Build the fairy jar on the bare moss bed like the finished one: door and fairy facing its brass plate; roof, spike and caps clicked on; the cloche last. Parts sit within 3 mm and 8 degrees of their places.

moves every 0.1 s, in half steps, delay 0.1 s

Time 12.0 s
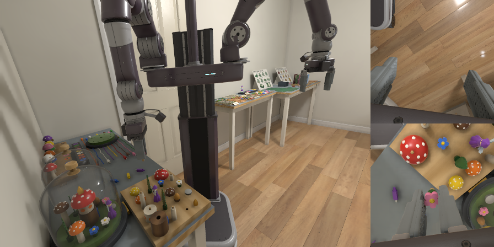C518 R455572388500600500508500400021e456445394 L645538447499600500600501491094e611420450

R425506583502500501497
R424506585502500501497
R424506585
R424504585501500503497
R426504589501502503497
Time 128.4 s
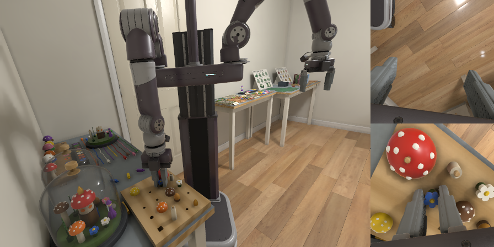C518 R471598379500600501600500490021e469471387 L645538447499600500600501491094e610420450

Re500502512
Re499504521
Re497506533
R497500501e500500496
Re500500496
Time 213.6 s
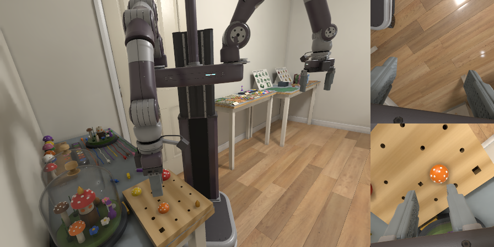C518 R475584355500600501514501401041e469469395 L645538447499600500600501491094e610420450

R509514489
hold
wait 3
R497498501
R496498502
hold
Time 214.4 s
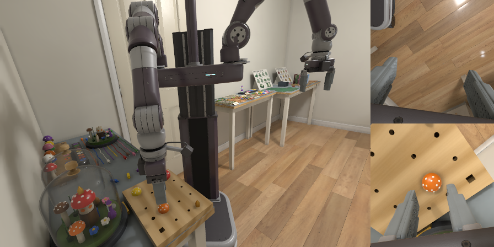C518 R476587352500600501514501401041e470474394 L645538447499600500600501491094e610420450

R498498503
hold
hold
R498516503
R498534503498498499500
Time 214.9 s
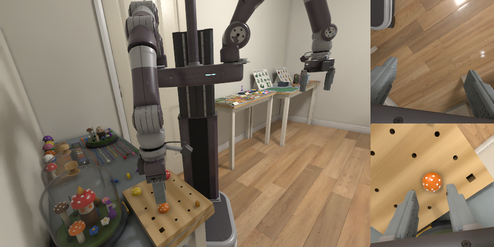C518 R476587352500600501514501401041e470473394 L645538447499600500600501491094e610420450

R497544501
R497546501
R499538502
R499526502
hold
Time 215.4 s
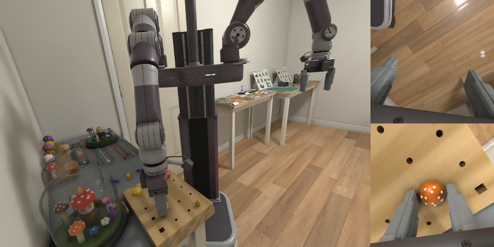C518 R476598353501600500515500401041e470484393 L645538447499600500600501491094e610420450

R498502503
R499498502
R499498502499500502460
hold
R499498502500500500500
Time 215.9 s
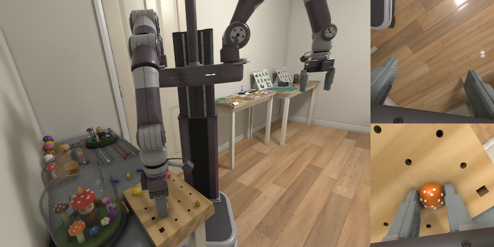C518 R476599353500600500515500401033e470485393 L645538447499600500600501491094e610420450

hold
hold
hold
R499480502
R499458502
R498436503
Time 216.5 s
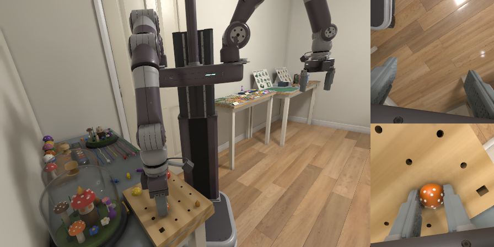C518 R476598353500600500515500401032e470484393 L645538447499600500600501491094e610420450

R496422507
R490424513
R480436523
R464454541
R448470560
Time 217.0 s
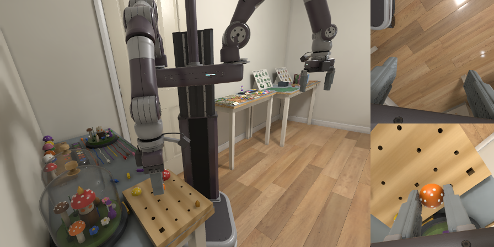C518 R474580355500600499515499401032e469465395 L645538447499600500600501491094e610420450

R436482576
R429490584
R425492588e452472534
R425492588e451474543
R426492586e449476539 Le499500502
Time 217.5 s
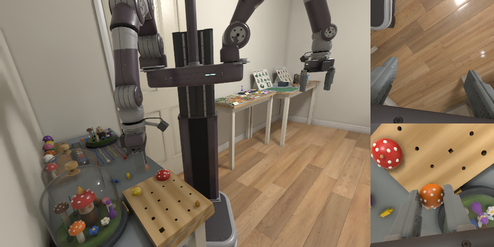C518 R458575373501600499515499401032e458454403 L645538447499600500600501491094e610420450

R427494587
R425494588
R425492588
R425492588
R425494588
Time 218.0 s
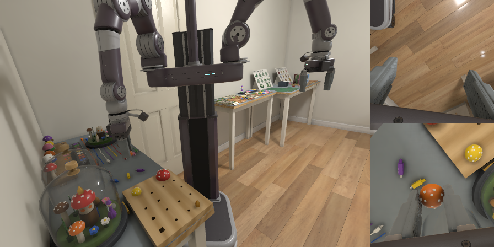C518 R438573395501600499515499401032e444448414 L645538447499600500600501491094e610420450

R425494588
R425492588
R426492589
R426494586
R425494588
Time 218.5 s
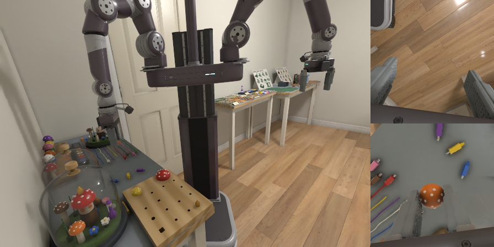C518 R419571418501600499515499401032e428445429 L645538447499600500600501491094e610420450

R426494589
R426492589
R425492588
R425494588
R425494588
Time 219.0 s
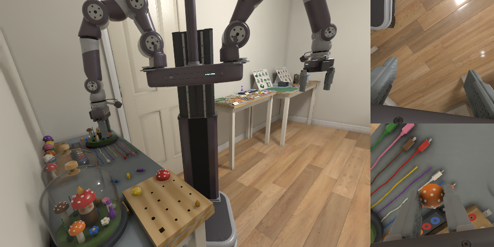C518 R399569440501600499515499401032e416444447 L645538447499600500600501491094e610420450

R426492589
R425492588
R426492586
R426492586
R427492584
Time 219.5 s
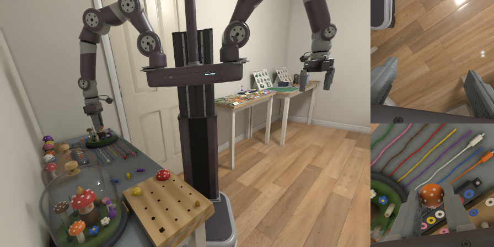C518 R380567462501600499515499401032e408446464 L645538447499600500600501491094e610420450

R429494584
R434498575
R446506563
R459524545
R472542532
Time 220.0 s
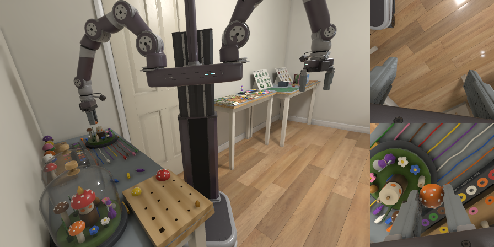C518 R362566482501600499515499401032e401452476 L645538447499600500600501491094e610420450

R484556516
R493560508502500501500
R499552502
R500538500
R498520499
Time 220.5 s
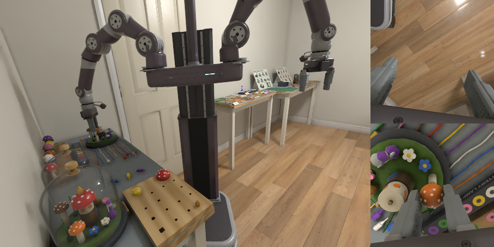C518 R358580487501600500515500401032e397465479 L645538447499600500600501491094e610420450

hold
hold
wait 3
R502500497
hold
hold
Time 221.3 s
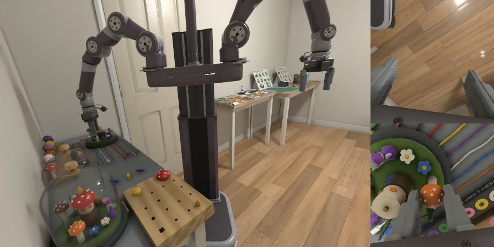C518 R358583487501600500515500401032e397468479 L645538447499600500600501491094e610420450

R501498498
hold
R501500498
R501508498
R501514498
R501516498
R500512500
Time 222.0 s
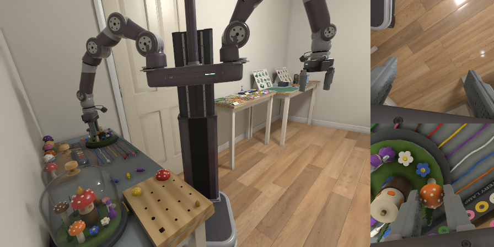C518 R358584486501600500515500401032e396469479 L645538447499600500600501491094e610420450

R500506500
hold
R501500498
hold
R501500498
R501504498
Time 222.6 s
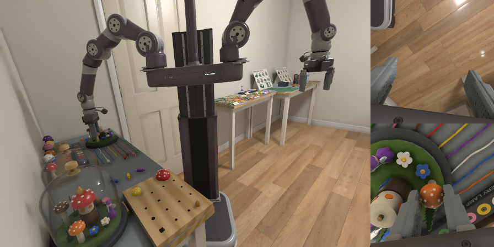C518 R358586486501600500515500401032e396471479 L645538447499600500600501491094e610420450

R501508498
R501512498
R501514498
hold
hold
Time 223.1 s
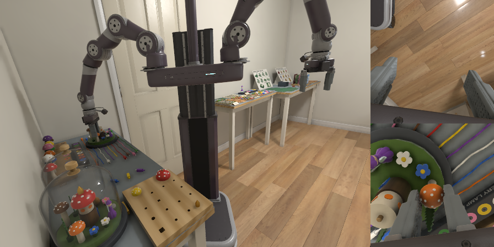C518 R358587486500600500515500401032e396472479 L645538447499600500600501491094e610420450

R501506498
R501498498
R501494498
R501488498
hold
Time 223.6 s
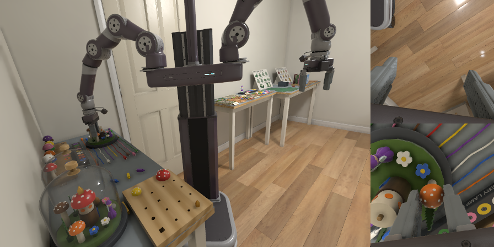C518 R358586486501600500515500401032e396471479 L645538447500600500600500491094e610420450

R503494499
hold
hold
R501506498
R501512498500500500510
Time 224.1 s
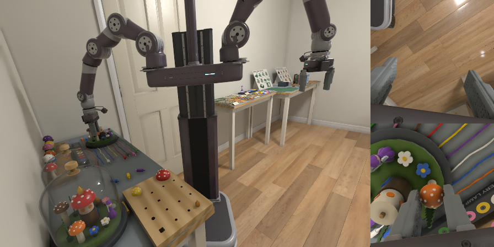C518 R358585486500600500515500401032e396470479 L645538447499600500600501491094e610420450

R501510498500500500508
hold
hold
R501494498
R501478498
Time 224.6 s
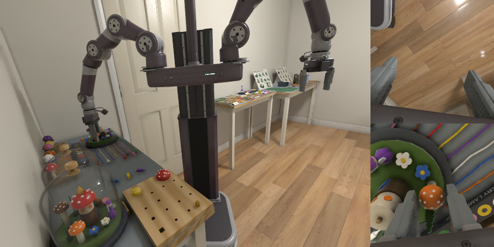C518 R359587486501600500515500401040e396471479 L645538447499600500600501491094e610420450

R501458498
R501436498e516450496
R504424493
R514430480500496500500
R527446467501494498500
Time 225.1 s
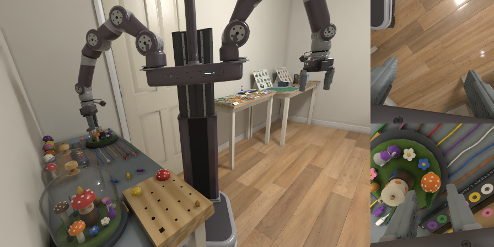C518 R359573485500600500516500401040e399461478 L645538447499600500600501491094e610420450

R542466446501490498500
R556482426501488498500
R565490413498486499500
R569494408498484499500
R571496407498484499500
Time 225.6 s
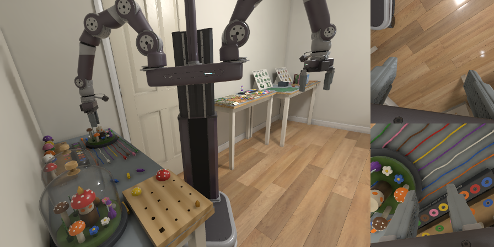C518 R373566468500600500526500403040e406448468 L645538447500600500600500491094e610420450

R571496407498484499500
R571496407498484499500
R571496407498484499500
R571498407498484499500
R571498407499484497500
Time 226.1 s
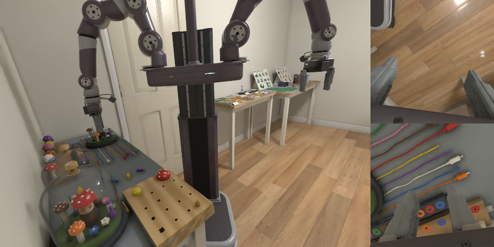C518 R392564445500600501539501408040e414442453 L645538447499600500600501491094e610420450

R571496407499484497500
R571496407498484499500
R572496406498484499500
R571496405498484499500
R571496407497484498500
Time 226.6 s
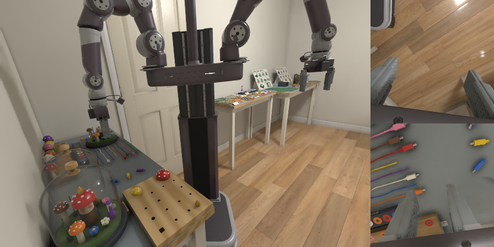C518 R411563421499600501552501415040e425439435 L645538447499600500600501491094e610420450

R571498407497484498500e554502448
R571504407499484497500e555512447
R571508407499484497500e551518449 Le496502502
R569516408497484498500
R569524408497484498500
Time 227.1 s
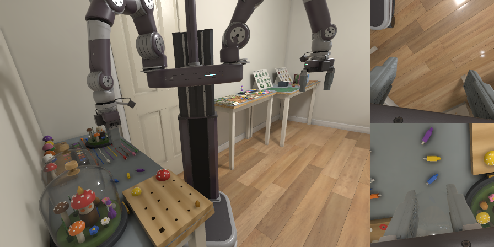C518 R430564397499600501564501423040e439441420 L645538447499600500600501491094e610421450

R569528411498484499500
R567530414499486497500
R556538426498488496500
R544546442497490498500
R529554464498492499500
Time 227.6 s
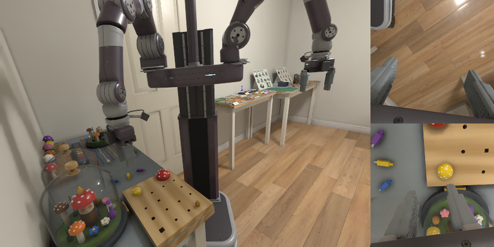C518 R447573376500600501573501432040e451452407 L645538447499600500600501491094e610421450

R515560479
R505554491
R499540497
R498522499
hold
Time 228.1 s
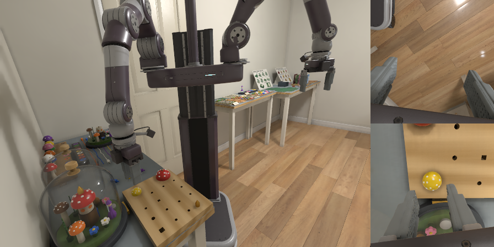C518 R450586372500600501575501434040e453465401 L645538447499600500600501491094e610421450

R499500502
hold
hold
R498498499
hold
R500498500
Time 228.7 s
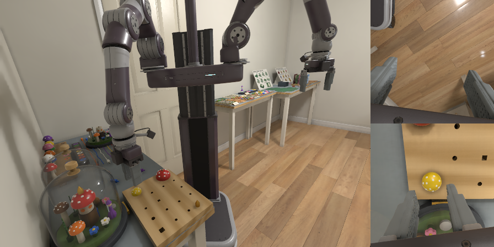C518 R450586372500600500575500434040e453466401 L645538447499600500600501491094e610421450

hold
R499498502
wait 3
R498498503
R497500505
hold
hold
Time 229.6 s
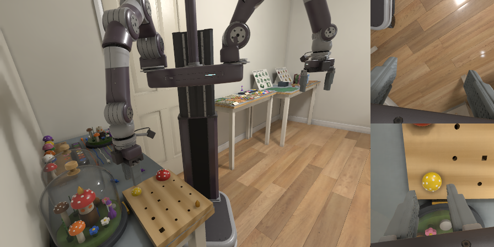C518 R450586372500600500575500434040e453465401 L645538447499600500600501491094e610421450

R497498501
hold
R499508502
R499526502
R497540501
R497546501
R499542502497498501500
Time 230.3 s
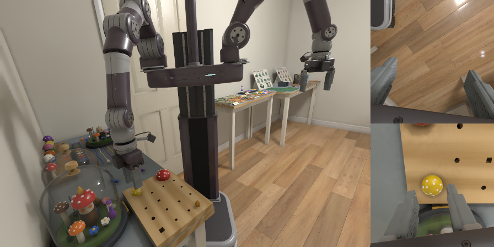C518 R450591372500600501575500434040e453470400 L645538447499600500600501491094e610421450

R499532502
R499518502498500499500
R499508502
hold
hold
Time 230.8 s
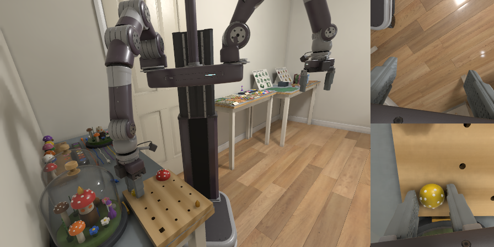C518 R450599372500600500575500434040e453477399 L645538447499600500600501491094e610421450

R499498502500500500460
hold
hold
hold
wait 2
R497480501
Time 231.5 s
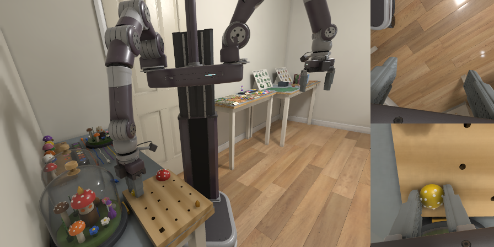C518 R450599372500600500575500434032e453477399 L645538447499600500600501491094e610421450

R497458501
R499434502
R498418503
R498404503
R499396502
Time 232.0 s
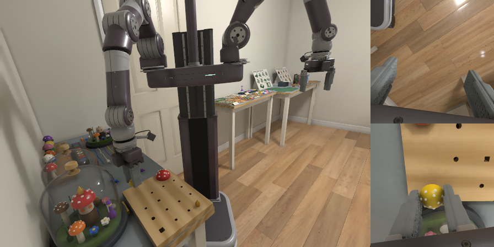C518 R450586372500600499575499434032e453465401 L645538447499600500600501491094e610421450

R498398503
R495406504
R489424514
R480442525
R466466545502502501500e484468539 Le502500501
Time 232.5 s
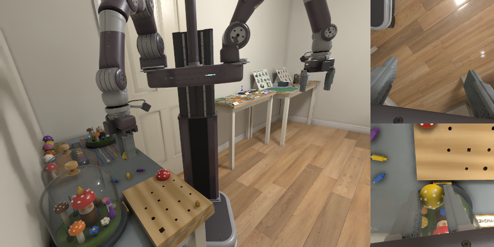C518 R449561373500600499575499434032e453444408 L645538447499600500600501491094e610421450

R453484563
R443496580500504500500
R436502588
R431506592502504501500
R433506593
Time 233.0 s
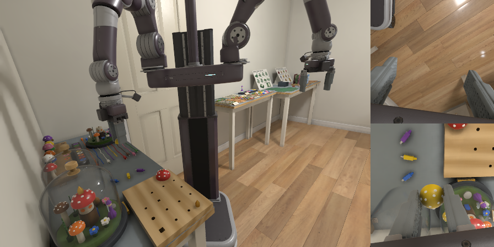C518 R437557390500600499574499433032e446437419 L645538447499600500600501491094e610420450

R433506593502504501500
R433506593502504501500
R433506593502504501500
R432506595
R432506595503504502500
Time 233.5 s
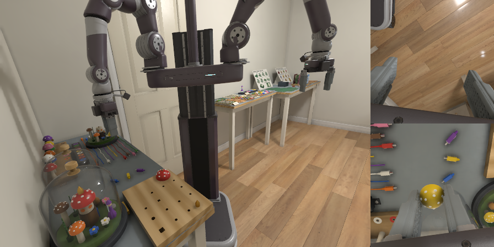C518 R419558414501600499572499430032e433435432 L645538447499600500600501491094e610420450

R433506593
R431506592502504501500
R431506592
R432506595502502501500
R433506593503504502500
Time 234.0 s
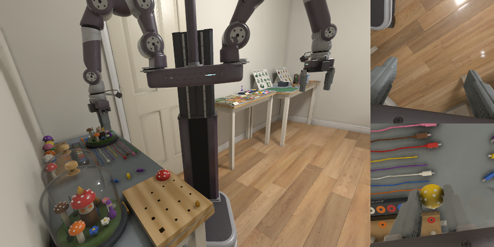C518 R402560438501600499570498428032e421436447 L645538447499600500600501491094e610421450

R433506593
R433506593503504502500
R433506593
R433506593502504501500
R433506593
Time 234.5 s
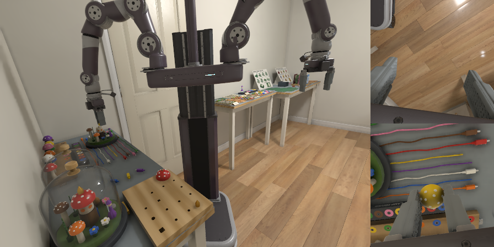C518 R384562462501600499568499426032e412440463 L645538447499600500600501491094e610421450

R431506592502504501500
R431504592
R433504593
R433506593503504502500
R434506591
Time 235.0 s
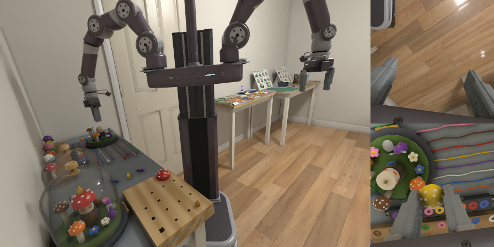C518 R367563486501600499566498425032e404448478 L645538447499600500600501491094e610420450

R436506588502504501500
R439508583
R449516570502502501500
R461528554
R472548535502502501500
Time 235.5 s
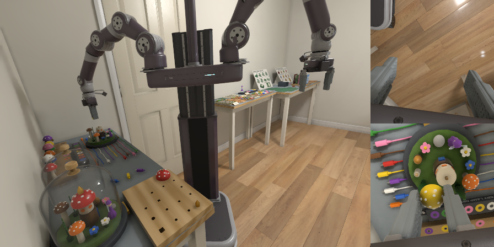C518 R351566507501600499563498423032e398461490 L645538447499600500600501491094e610420450

R484566519
R493572508
R497566501
R498552499e504558498 Le502500501
R498538499
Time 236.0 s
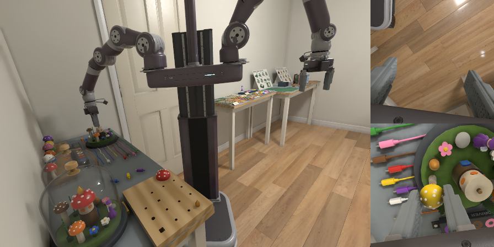C518 R347581513501600499563498422032e395479493 L645538447499600500600501491094e610420450

R501520498
hold
hold
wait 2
R500498496
R501498494
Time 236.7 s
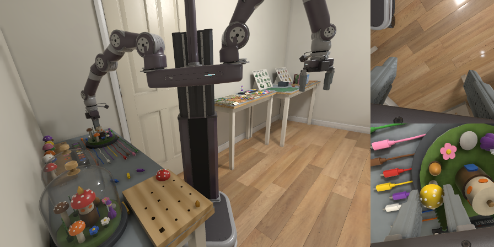C518 R347587513501600500563499422032e396485493 L645538447499600500600501491094e610420450

hold
hold
hold
R501506498
R503514499
R503516499
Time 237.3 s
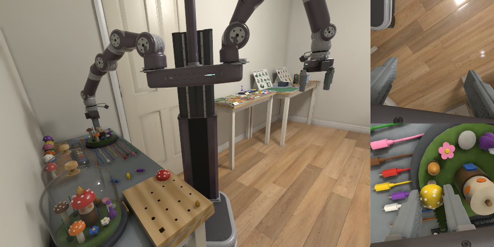C518 R347587512501600499563499422032e396485493 L645538447499600500600501491094e610420450

R501512498
R499506497
hold
hold
hold
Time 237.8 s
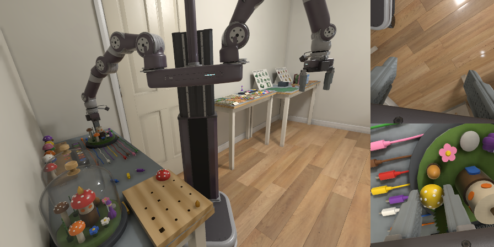C518 R347590512501600500563499422032e396488493 L645538447499600500600501491094e610420450

R501504498
R501508498
R501512498
R501514498
R501514498
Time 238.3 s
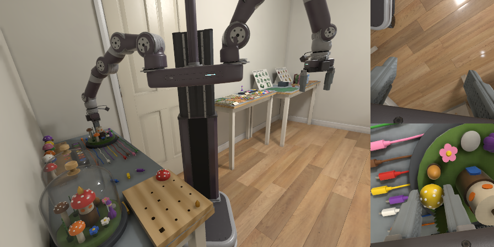C518 R347591512500600500563499422032e396489493 L645538447499600500600501491094e610420450

R501512498
R501506498
R501498498
R501492498
R501488498
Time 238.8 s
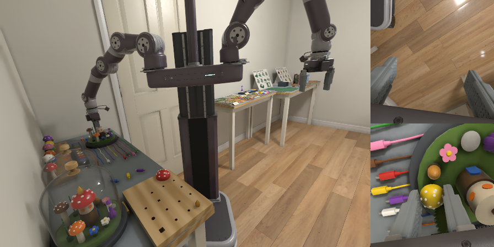C518 R347590512501600500563499422032e396488493 L645538447499600500600501491094e610420450

hold
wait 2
R501498498
hold
R501504498
R501510498500500500510
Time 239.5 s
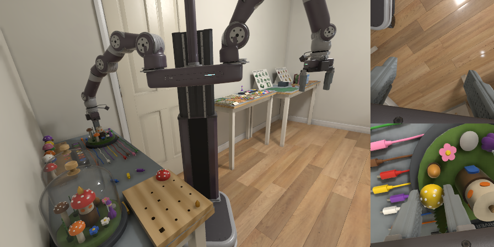C518 R347589512501600499563499422032e396487493 L645538447499600500600501491094e610420450

R501508498500500500508
hold
hold
R501496498
R501480498
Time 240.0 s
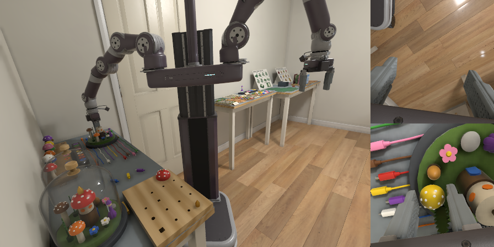C518 R347591512501600499563499422040e396488493 L645538447499600500600501491094e610420450

R501458498
R501434498
R502420497
R504420489
R511432478
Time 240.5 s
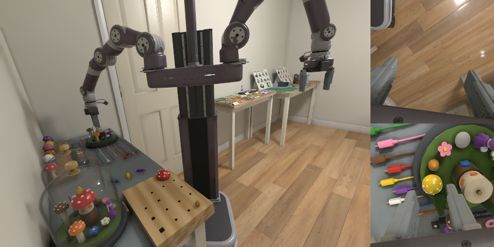C518 R347578512500600500563500422040e396476493 L645538447500600500600500491094e610420450

R521452461
R532474442
R544492422500502500500
R552504408
R558508402
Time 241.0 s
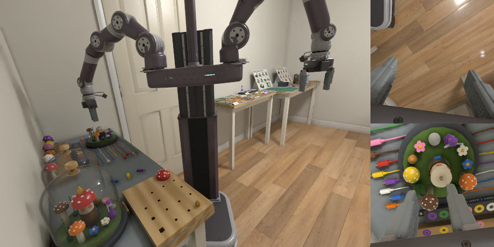C518 R354568501500600500562500422040e399460486 L645538447500600500600500491094e610420450

R563510402499502497500
R564510403
R565510406498502499525e524484447 Le502500501
R567510407
R570512406
